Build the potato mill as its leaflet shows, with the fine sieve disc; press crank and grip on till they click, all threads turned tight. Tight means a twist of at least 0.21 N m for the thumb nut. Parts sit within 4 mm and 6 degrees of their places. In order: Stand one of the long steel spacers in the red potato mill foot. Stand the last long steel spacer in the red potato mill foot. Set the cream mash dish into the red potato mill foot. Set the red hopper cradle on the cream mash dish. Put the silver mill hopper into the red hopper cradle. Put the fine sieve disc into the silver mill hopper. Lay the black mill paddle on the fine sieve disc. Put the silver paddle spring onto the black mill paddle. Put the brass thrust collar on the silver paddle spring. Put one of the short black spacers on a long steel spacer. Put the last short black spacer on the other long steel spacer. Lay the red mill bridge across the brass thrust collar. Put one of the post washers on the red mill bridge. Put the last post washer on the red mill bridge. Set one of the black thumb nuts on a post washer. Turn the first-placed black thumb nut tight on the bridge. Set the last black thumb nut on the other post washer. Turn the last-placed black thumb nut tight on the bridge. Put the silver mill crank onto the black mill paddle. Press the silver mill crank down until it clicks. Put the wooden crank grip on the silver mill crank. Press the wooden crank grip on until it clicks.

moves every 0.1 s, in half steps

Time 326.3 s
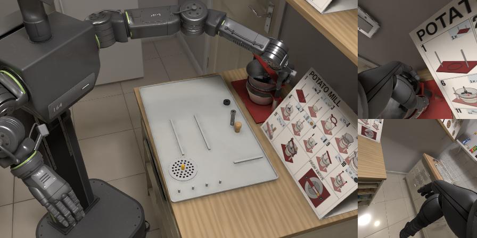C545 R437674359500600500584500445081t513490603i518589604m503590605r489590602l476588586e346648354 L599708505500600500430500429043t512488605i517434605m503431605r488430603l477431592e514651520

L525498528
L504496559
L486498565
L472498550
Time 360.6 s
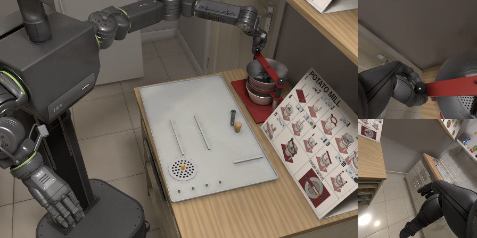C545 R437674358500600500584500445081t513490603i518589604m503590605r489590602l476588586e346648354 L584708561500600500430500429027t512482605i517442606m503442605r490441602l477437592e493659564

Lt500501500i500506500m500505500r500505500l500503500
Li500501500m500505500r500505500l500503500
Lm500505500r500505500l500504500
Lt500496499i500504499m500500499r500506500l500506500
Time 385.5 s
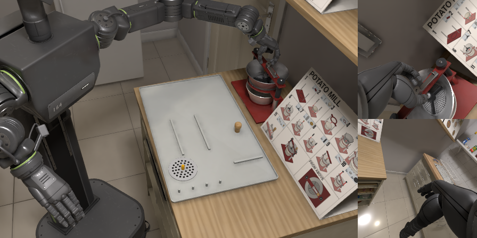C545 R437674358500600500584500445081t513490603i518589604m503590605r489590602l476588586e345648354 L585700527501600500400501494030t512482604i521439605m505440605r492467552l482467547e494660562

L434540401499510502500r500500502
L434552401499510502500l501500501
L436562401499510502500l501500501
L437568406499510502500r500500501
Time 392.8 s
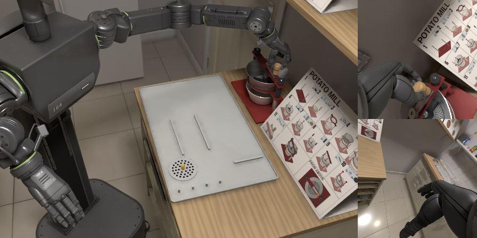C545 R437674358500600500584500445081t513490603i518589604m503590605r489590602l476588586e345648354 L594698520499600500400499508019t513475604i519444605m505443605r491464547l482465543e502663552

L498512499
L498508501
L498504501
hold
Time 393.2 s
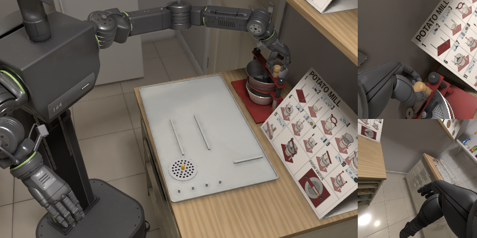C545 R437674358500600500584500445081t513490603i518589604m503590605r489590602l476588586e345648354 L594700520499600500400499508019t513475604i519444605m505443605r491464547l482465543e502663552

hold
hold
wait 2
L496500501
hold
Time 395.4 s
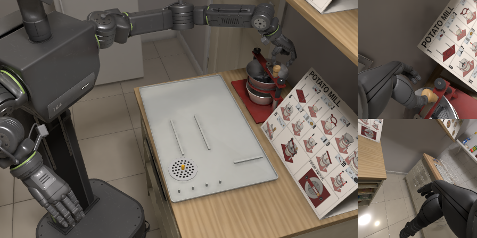C545 R437674358500600500584500445081t513490603i518589604m503590605r489590602l476588586e345648354 L598694519500600500400500508036t512485604i520437605m505436605r491466554l482467549e504662548

L519506499
L508508500r500500501l500500501
L500510500
L498512501
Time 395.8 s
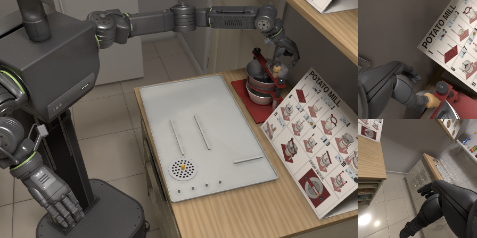C545 R437674358500600500584500445081t513490603i518589604m503590605r489590602l476588586e345648354 L600695519500600500400500508036t513485605i520437605m505436605r491466555l482467550e506663545

L498516501
L499520502t500501500
L501522502
L501524504t500501500
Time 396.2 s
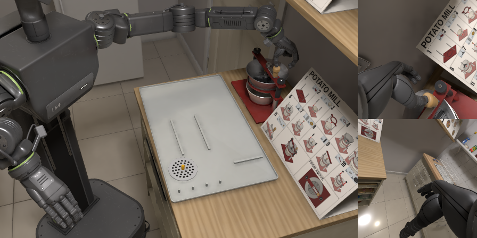C545 R436674358500600500584500445081t513490603i518589604m503590605r489590602l476588586e346647354 L599696519500600500400500508036t512485604i520437605m505436605r491466555l482467550e506663544

Lt500501500
L503522505
hold
hold
hold
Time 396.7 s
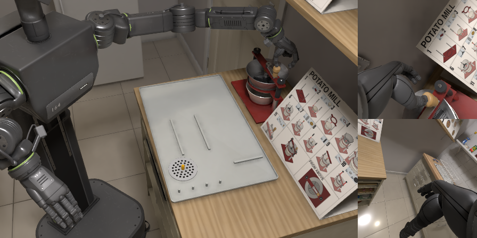C545 R436674358500600500584500445081t513490603i518589604m503590605r489590602l476588586e346647354 L599696519499600500400499508035t512484604i520437605m505436605r491466555l482467550e507663544

L503512505t500503501
L503504505
L503496505
L499490504t500502501
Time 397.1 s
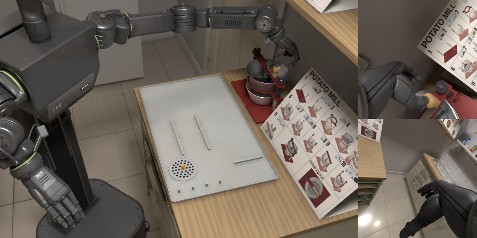C545 R437674358500600500584500445081t513490603i518589604m503590605r489590602l476588586e346647354 L600696519499600500400499508037t513486604i520437605m505436605r491466555l482467550e507663544

L486488504
L472490503t500499501
L464494502t500498500
L464498502
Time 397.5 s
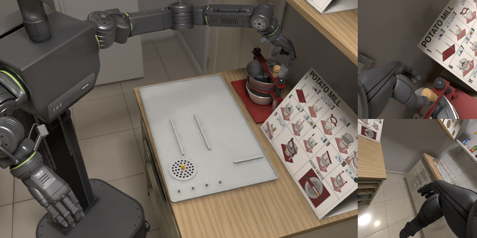C545 R437674358500600500584500445081t513490603i518589604m503590605r489590602l476588586e345648354 L596695520500600500400500508037t513486605i520437605m505436605r491466555l482467550e504663549

L475510501
L487520501
L496528501
L498526501
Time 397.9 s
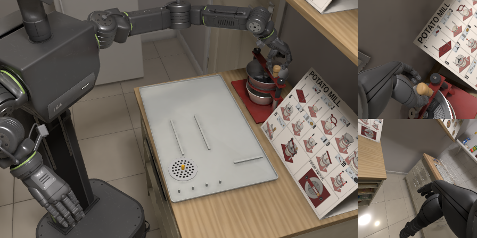C545 R437674358500600500584500445081t513490603i518589604m503590605r489590602l476588586e345648354 L594698520500600500400500508036t513485605i520437605m505436605r491466555l482467550e502663552

L498516501
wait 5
L498498499
hold
hold
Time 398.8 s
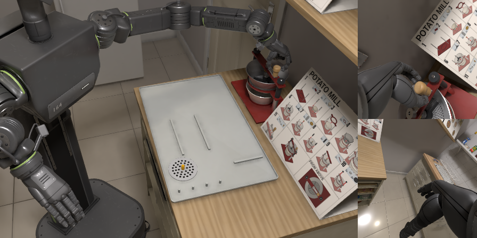C545 R437674358500600500584500445081t513490603i518589604m503590605r489590602l476588586e345648354 L594700520500600500400500508036t513485605i520437605m505436605r491466555l482467550e502664552

Lt500496500i500501501m500503500
L498500499t500494500i500507501m500505500
Li500504501m500505500
Lt500494500i500506500m500505500
Lt500495500i500505500m500505500
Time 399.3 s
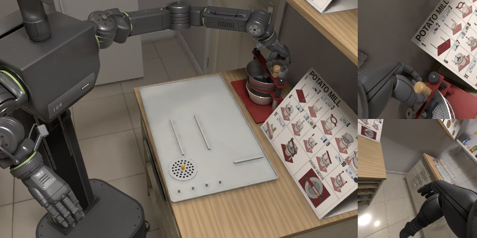C545 R437674358500600500584500445081t513490603i518589604m503590605r489590602l476588586e345648354 L594700520500600500400500508025t513479605i520442606m505442605r491466555l482467550e502664552

Lt500494499i500505499m500503499
Lt501486496i499508498m500506498r500500498l500499498
Lt502479492i499511496m500509496l501500498
L500494500500496500500t502480493r500500497l501500498
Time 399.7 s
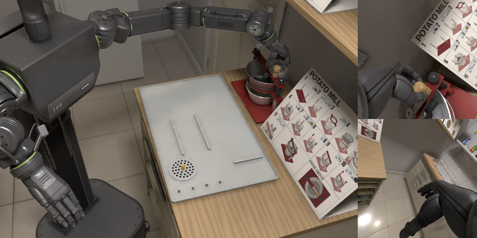C545 R437674358500600500584500445081t513490603i518589604m503590605r489590602l476588586e345648354 L594700520500600500400500507019t513476604i520445605m505444605r492466554l482467548e502664552

L502490501500492500500t502479492i498512496m500511496l501500498
L502488501498490499500t502478492i498513496r500500498
L502488501498490499500r500500498l500500498
L502490501500492500500
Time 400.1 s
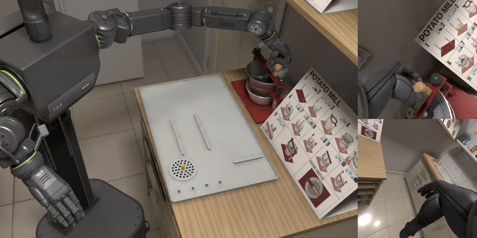C545 R437674358500600500584500445081t513490603i518589604m503590605r489590602l476588586e345648354 L595699520500600500400500501019t513476604i520446605m505444605r492467551l482467546e503664551

Lt502479493i498511497m499510496r500500498l500500498
Lt502482494i498509497m500508497r500500498
Lt502485496i499507498m500506498r500500498l500499498
Lt502488497i499506498m500505498r500499498
Lt502491498i499505499m500504499
L497498497t501492498i499503499m500503499l500499499
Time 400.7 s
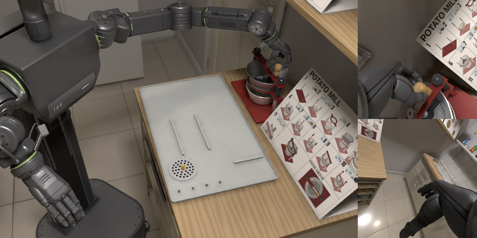C545 R437674359500600500584500445081t513490603i518589604m503590605r489590602l476588586e345648354 L595699520500600500400500500020t513477605i520446605m505444605r492466548l482466544e503664550

L497504497t501493498m500502499r500498500l500499500
L496508499r500499501l500500501
L496508499t502490498i499505499m500504499
Lt502485496i499507498m500507498e498498501
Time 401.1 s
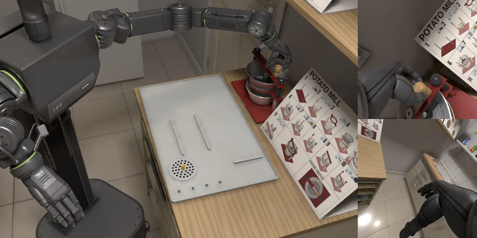C545 R437674358500600500583500445081t513490603i518589604m503590605r489590602l476588586e345648354 L595700520500600500400500500020t513477605i520445605m505444605r492465549l482466544e503664550

L498502501t503478493i499511497m500510496r500500499
Lt503478492i498512496r500499499l500499499
Lt502479493i498511497r500499498
Lt502481494i498510497
Lt501486496i499508498m500507498
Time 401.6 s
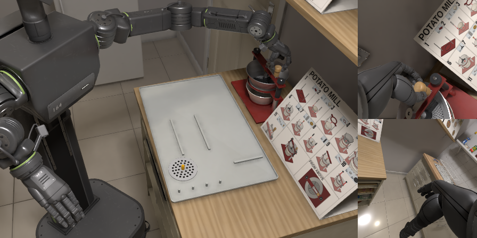C545 R437674358500600500584500445081t513490603i518589604m503590605r489590602l476588586e345648354 L595700520500600500400500500020t513477605i520445605m505444605r492464547l481465543e503664550

Lt500495499i500503499m500502499r500500501
L498498501t500501500i500499500m500499500
Lm500499500
L498496501t500501500i499498500m500498500
L495480503t500502500i500498500m500498500
L490460506t500506500i500494500m500494500r500501501l500500501
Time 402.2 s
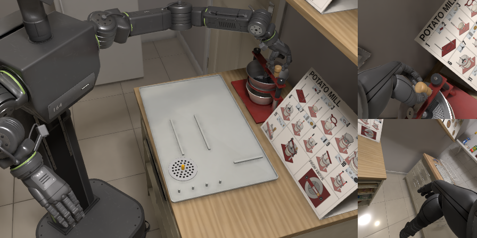C545 R437674358500600500584500445081t513490603i518589604m503590605r489590602l476588586e345648354 L595698520500600500400500500025t513479605i520442606m505441605r492464548l481465543e503664551

L468444518t500507500i500493500r500501503l500501503
L445438534t500505500i500495500l501502504
L420446548r499500503l501502504
L407460559r499500503l500500502
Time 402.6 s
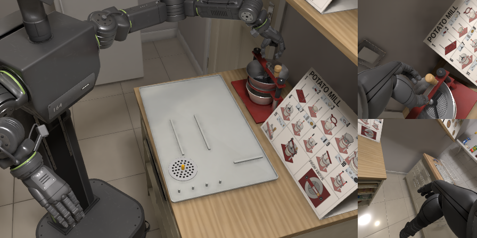C545 R437674358500600500584500445081t513490603i518589604m503590605r489590602l476588586e345648354 L585689526500600500400500500036t513485605i520436606m505437605r492465552l482467548e497659559

L399476563r500500502l500500501
L397488565r500500502l500500501
L400498561
L408504555t499500500l500500501e408450553
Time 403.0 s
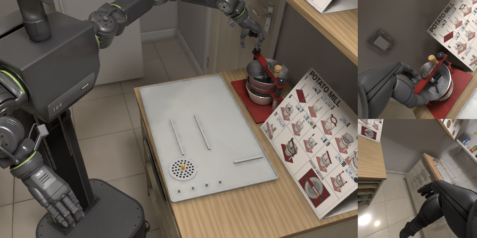C545 R437674358500600500584500445081t513490603i518589604m503590605r489590602l476588586e346648354 L568687538501600500400501500036t513485605i520436606m505437605r491465554l482467549e480649574

L428512544r500501501
L450516530
L472514517l501500501
hold
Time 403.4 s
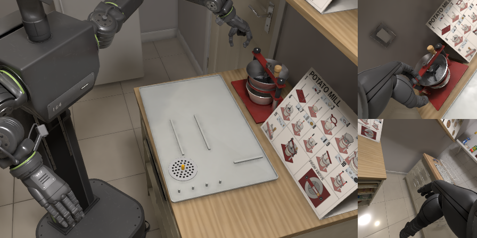C545 R437674358500600500583500445081t513490603i518589604m503590605r489590602l476588586e346647354 L560689543500600500400500500036t512485605i520436606m505437605r491466555l482467550e470644579

hold
hold
hold
hold
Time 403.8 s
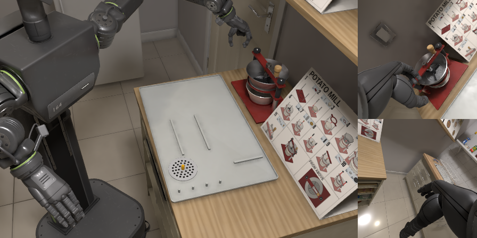C545 R437674358500600500584500445081t513490603i518589604m503590605r489590602l476588586e346647354 L560689543500600500400500500036t512485605i520436606m505437605r491466555l482467550e470644580

hold
hold
hold
hold
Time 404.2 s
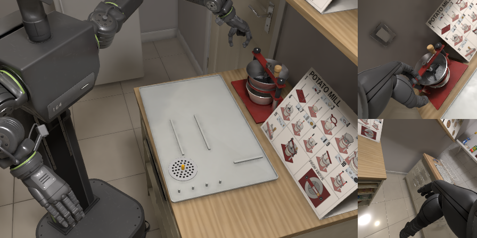C545 R437674358500600500584500445081t513490603i518589604m503590605r489590602l476588586e346647354 L560689543500600500400500500036t512485605i520436606m505437605r491466555l482467550e470644580

done
